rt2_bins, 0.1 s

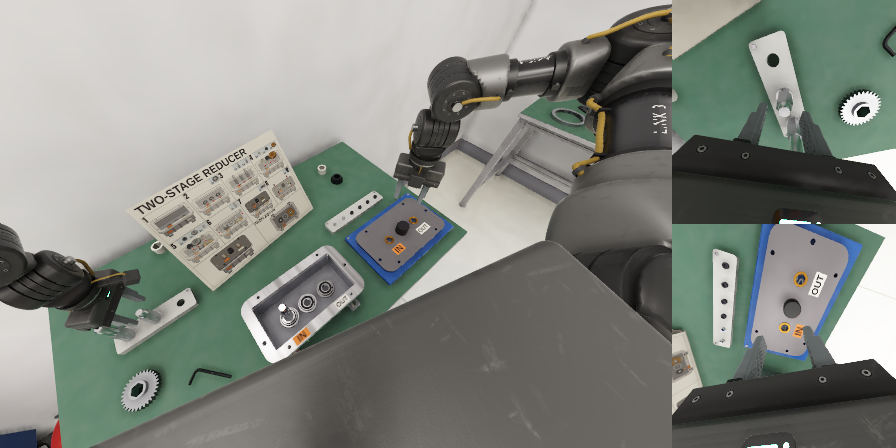R 431 -380 187, 0 0 -100, -68 -73 0, 52. L 430 371 99, 0 0 -100, -97 22 0, 46. Base. Camera 117 -27 664, 52 -22 -82, -38 -92 0

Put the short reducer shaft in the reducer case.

0 128 128 128 128 128 128 135 128 128 121 128 128 128 149 128 128 128
